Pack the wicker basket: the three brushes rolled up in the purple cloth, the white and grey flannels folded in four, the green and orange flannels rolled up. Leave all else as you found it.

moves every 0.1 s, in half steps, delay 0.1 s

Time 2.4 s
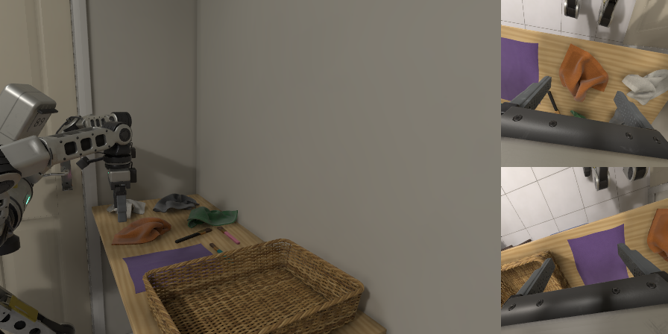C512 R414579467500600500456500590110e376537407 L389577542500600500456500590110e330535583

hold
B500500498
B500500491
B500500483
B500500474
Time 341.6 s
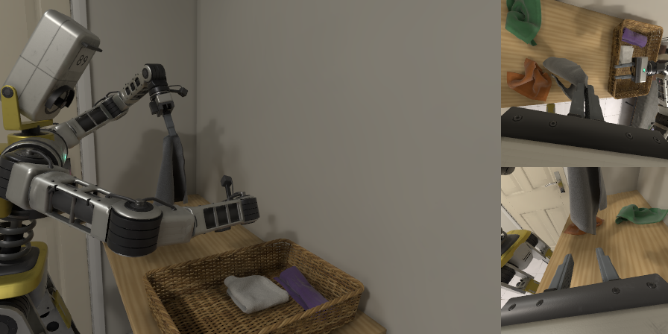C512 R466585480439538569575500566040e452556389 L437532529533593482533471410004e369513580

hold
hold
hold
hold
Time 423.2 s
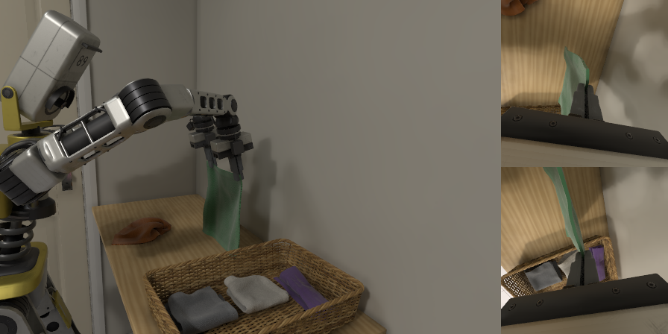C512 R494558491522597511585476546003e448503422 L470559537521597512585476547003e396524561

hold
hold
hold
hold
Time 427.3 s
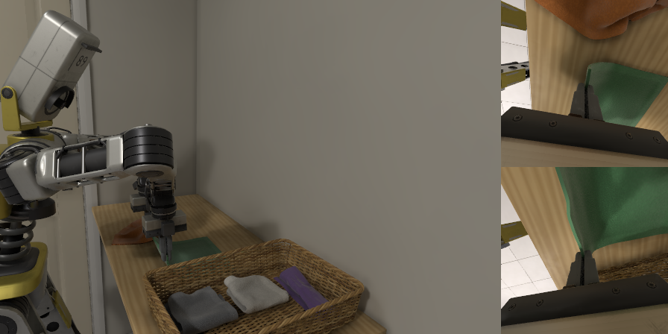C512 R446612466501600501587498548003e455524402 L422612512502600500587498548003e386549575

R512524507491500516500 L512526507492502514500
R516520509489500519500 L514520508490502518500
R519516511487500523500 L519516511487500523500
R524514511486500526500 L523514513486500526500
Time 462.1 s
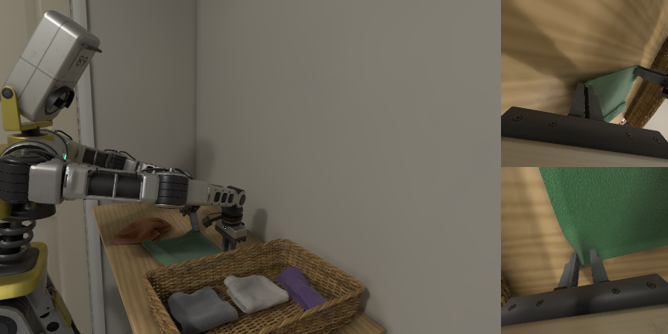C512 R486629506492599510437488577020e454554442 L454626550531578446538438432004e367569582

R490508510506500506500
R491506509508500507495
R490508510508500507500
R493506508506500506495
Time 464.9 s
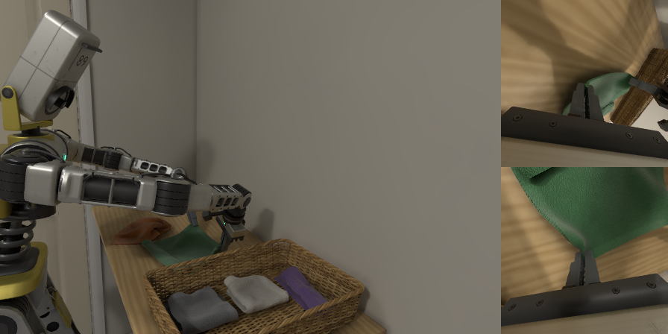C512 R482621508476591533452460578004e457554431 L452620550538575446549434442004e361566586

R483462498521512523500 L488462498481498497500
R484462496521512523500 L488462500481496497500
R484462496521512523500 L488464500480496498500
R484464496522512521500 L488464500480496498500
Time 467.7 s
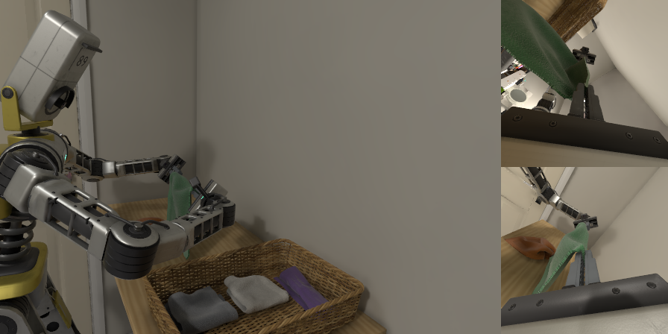C512 R461571501455501589557424530004e449567390 L438570548545500411558424529004e342578585

hold
hold
hold
hold
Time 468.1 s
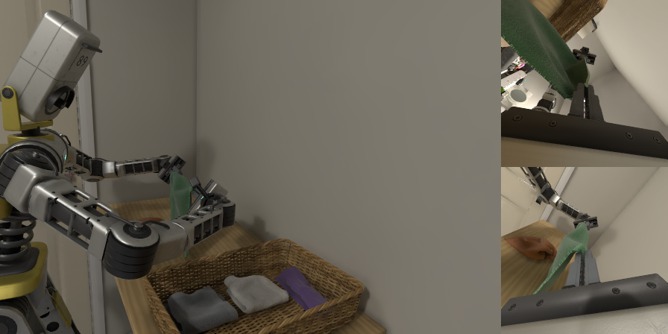C512 R461571501455501589557423530004e449567390 L438570548545500411558424529004e342578585

hold
hold
hold
hold
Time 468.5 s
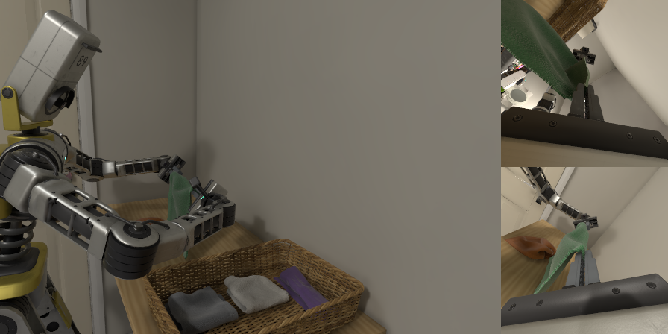C512 R461571501454501589557423530004e449567390 L438570548545500411558424529004e342578585

hold
hold
hold
hold
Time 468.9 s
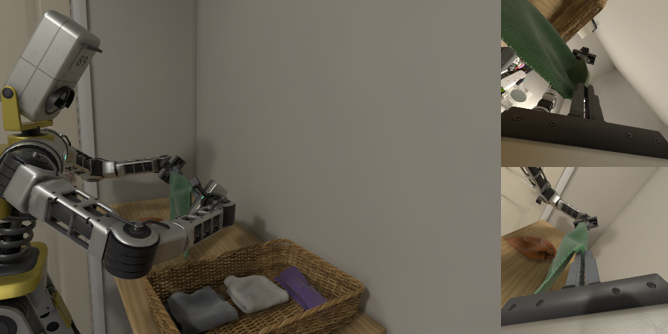C512 R461571501454501589557423530004e449567390 L438570548545500411558424529004e342578585

hold
hold
hold
hold
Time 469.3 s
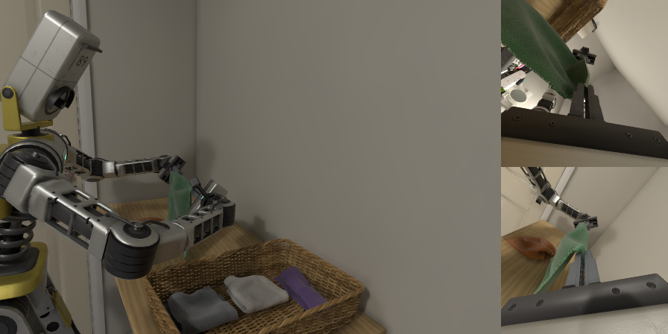C512 R461571501454501589557423530004e449567390 L438570548545500411558424529004e342578585

hold
hold
hold
hold
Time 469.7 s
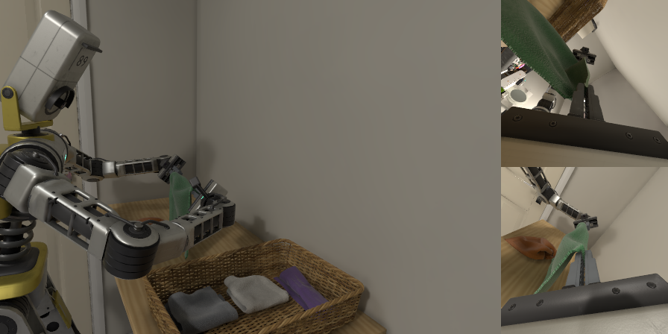C512 R461571501454501589557423530004e449567390 L438570548545500411558424529004e342578585

hold
hold
hold
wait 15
R500500500494500515500 L500500500492500514500e501504498
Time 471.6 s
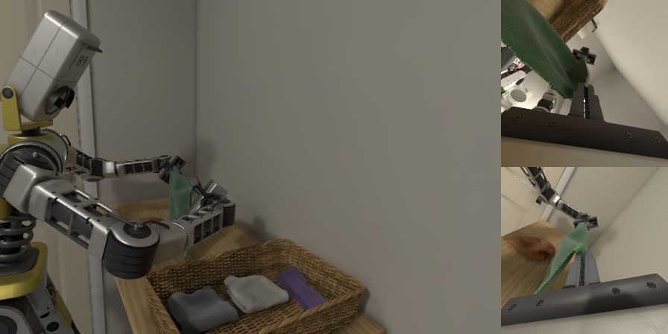C512 R461571501454501589557423530004e449567390 L438570548545500411558424529004e342578585

R500498500487500527500 L500500500487500527500e501510494
R500498500484502532500 L500502500484500532500
R500500500484502532500 L500500500484500532500e501510494
R500500500484500532500 L500500500484500532500
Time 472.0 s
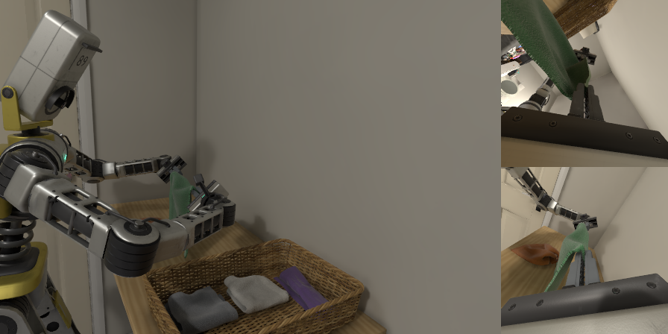C512 R461571501455500589569436535004e450565390 L438570548545500411569436534004e342579584

R502500501484500532500 L500502500483500532500
R502500501484500532500 L500502500483500532500
R501500498484500532500 L500500500484500532500e499504497
R501500498484500532500 L500500500484500532500
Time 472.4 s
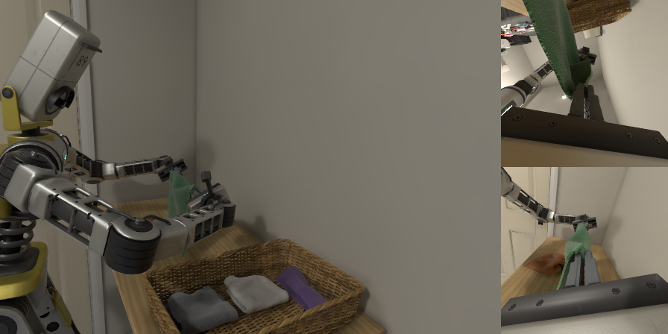C512 R461571501455500589581459541004e450564390 L438570548545500411582459541004e343579584

R500498500484500532500 L498500499484500532500
R500500500484500532500 L500500500484500532500
R500498500484500532500 L500500500484500532500
R500498500484500532500 L500502500484500532500e500508496
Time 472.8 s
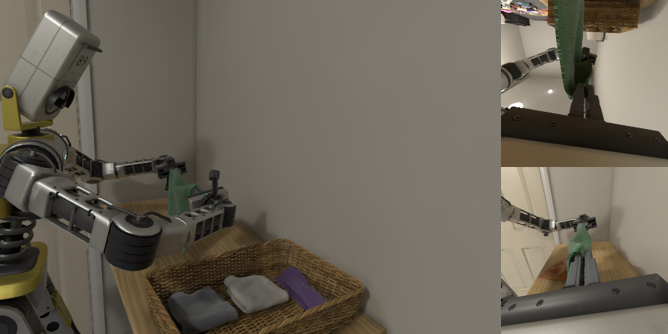C512 R461571501455499589588485545004e450562390 L438570548545500411588485544004e342579584

R500500500483500532500e504484500 L500500500484500532500
R500500500484500532500 L500500500483500532500
R500500500485500531500 L500500500483500532500e498500499
R500500500484500532500 L500502500484500532500e499506497
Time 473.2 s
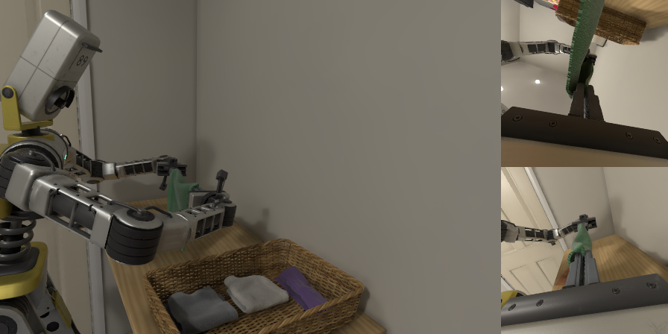C512 R461571501455499589589512545004e451560390 L438570548545500411589512545004e342579584

R502498501483500532500 L500502500484500532500
R500500500483500532500 L500502500484500532500
R500502500484500532500 L500502500484500532500
R500504500484500532500 L500502500484500532500e498502499
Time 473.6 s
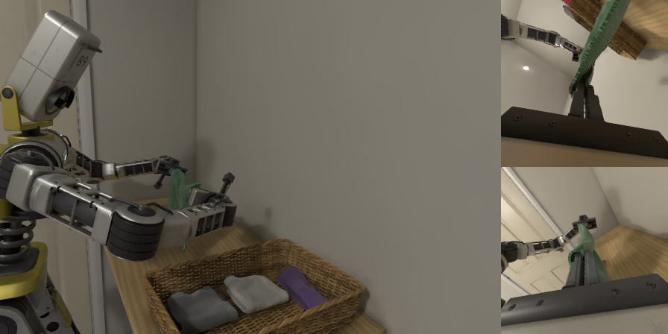C512 R461570501455500589582538542004e452558390 L438571548545500411582539542004e342579584

R500502500484500532500 L500502500483500532500
R500502500484500532500 L500502500483500532500
R500502500485500531500e504486502 L499502502484500532500
R500502500485500531500 L500502500484500532500e500506496
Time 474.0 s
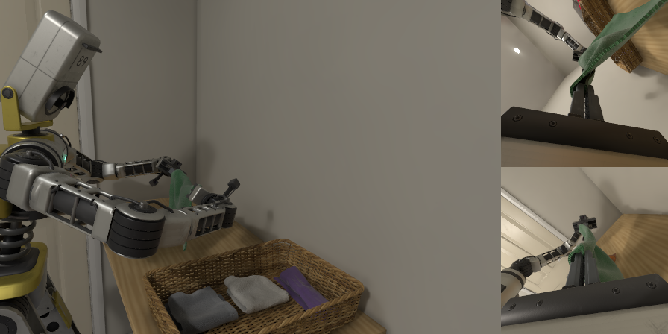C512 R461571501455499589570562536004e452557390 L438571548545500411570562535004e342579584

R500502500483500532500 L500502500484500532500
R500504500483500532500 L500504500484500532500
R500502500484500532500 L500502500484500532500
R500502500484500532500 L500504500483500532500
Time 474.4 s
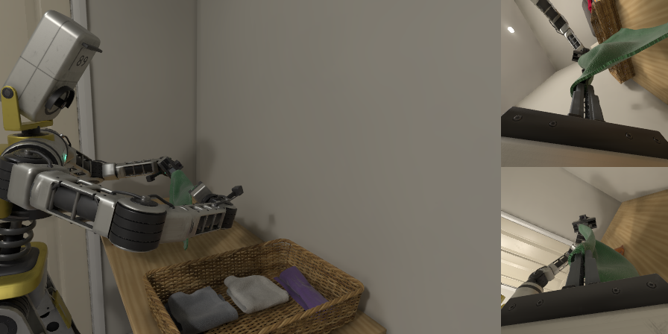C512 R461572501455500589553580527004e453555390 L438572548545501411553581527004e342579584

R500504500484500532500 L500502500483500532500e500506496
R500504500484500532500 L500502500484498532500e501512494
R500502500484500532500 L500504500484500532500
R500502500483500532500 L500502500484500532500
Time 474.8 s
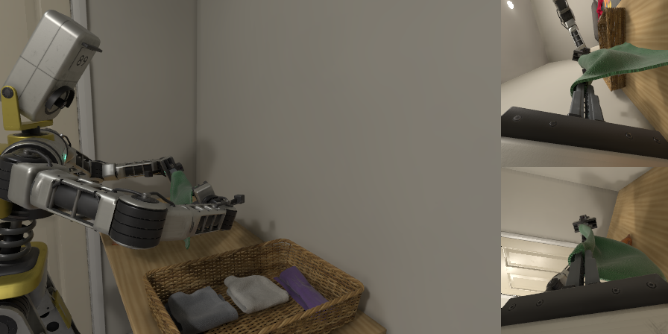C512 R461572501455499589531594516004e453553391 L437572548545500411531594516004e342580583

R500502500483500532500 L500502500484500532500
R498502499484500532500 L500502500484500532500
R500502500486500529500 L500502500485500528500e500508496
R500502500492500518500 L500502500490500518500
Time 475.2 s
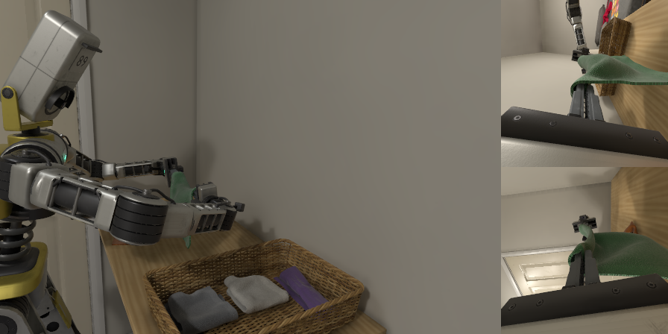C512 R461573501456500590508600504004e453552391 L437573548545501411507600504004e342579584

L500502500
hold
hold
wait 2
R500502500491498516500 L500500500492500514500
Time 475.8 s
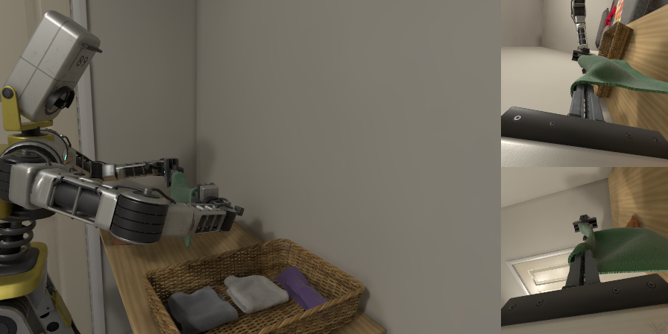C512 R461573501456499590500600501004e453552391 L438573548545500411500600500004e342580583

R502502501484498530500e503486504 L500502500486500529500
R501502503482500533500 L501504503483500534500e500506496
R501504503483500534500 L501504503482498536500
R502504501483500534500 L502504501482500536500
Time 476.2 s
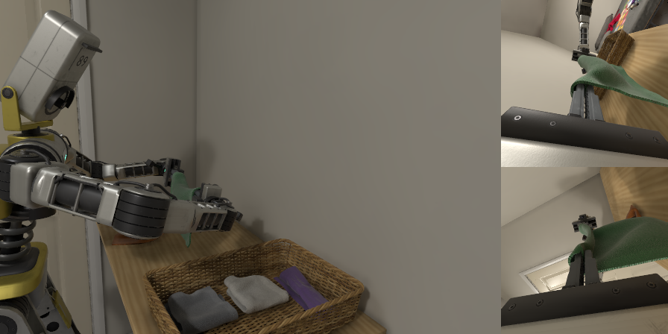C512 R461574502455500589480597490004e454550392 L438574548545500411480598490004e342580583

R503504499483500534500 L502502501483500534500
R500504500482500533500 L500504500482500533500
R499504502482500533500 L499504502482500533500e501510494
R499504502483500534500 L501504503483500534500
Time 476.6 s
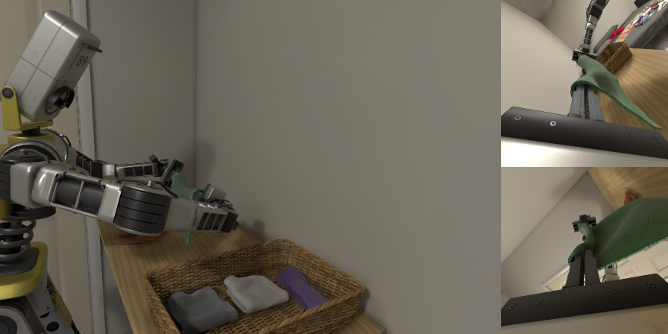C512 R461574502455500589456587478004e454549393 L438574548545500411456587478004e342580584

R502502501484500532500e503488506 L502504501483500534500
R502502501484500532500 L502502501483498534500
R500502500483500534500 L499502502483500534500e500506496
R500504500482500533500 L499502502484500532500
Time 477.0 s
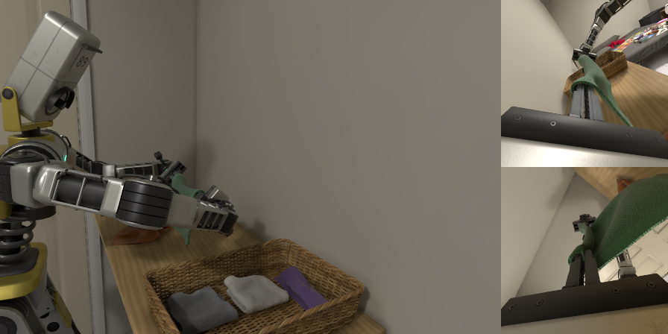C512 R461575502455500589436570468004e455547394 L438575548545500411436570468004e342580583

R502504501482500533500 L502504501482500533500
R502504501483500534500 L502504501482500533500
R501504503483500534500 L502504501483500534500e501502498
R499504502483500534500 L502502501483500534500
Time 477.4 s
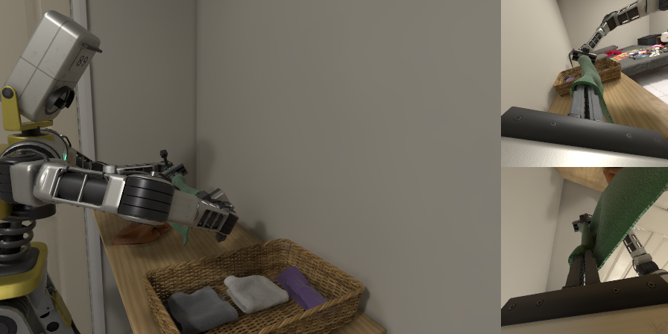C512 R462576502455500589421547460004e455545395 L438576549545500411421547460004e343581583

R500504500483500534500 L500504500483500534500
R502504501483500534500 L499504502483500534500
R502504501482498533500 L501502503483500534500e500500500
R502502501482498533500 L502504501483500534500
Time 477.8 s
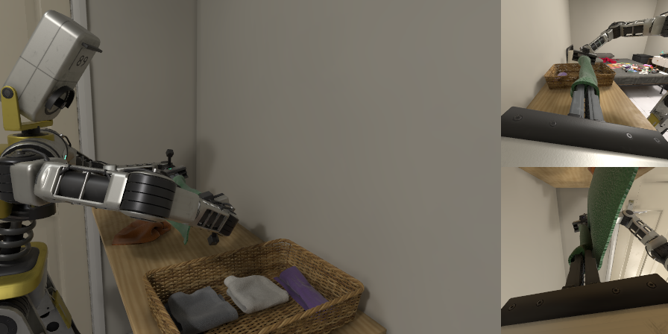C512 R462577502455500589412520456004e456544397 L438577549545500411412520456004e343580583

R500504500484500532500 L502506501484500532500e501510494
R499504502484500532500e502490508 L501504503484498532500e501510494
R499504502483500534500 L500504500482500533500
R502502501484500532500 L500504500482500533500
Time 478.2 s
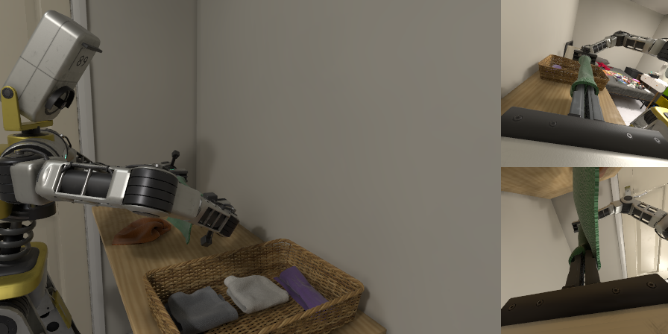C512 R462577503454500589411492455004e456542398 L438577549545500411411492455004e343582582

R502504501484500532500 L502504501484500532500e501502498
R502504501482500533500 L501502503484500532500
R502504501482500533500e500502500 L499504502483500534500
R500504500484500532500 L500504500483500534500
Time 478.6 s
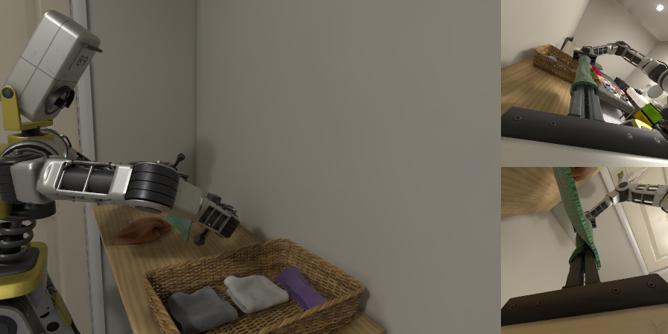C512 R462578503454501589417465458004e457540400 L439578549545500411416465458004e344582582

R500504500484502532500 L502504501484500532500e501502498
R501504503483500534500 L502504501484500532500
R501504503483500534500e500508500 L499504502482500533500e501506498
R502504501483500532500 L501504503482500533500
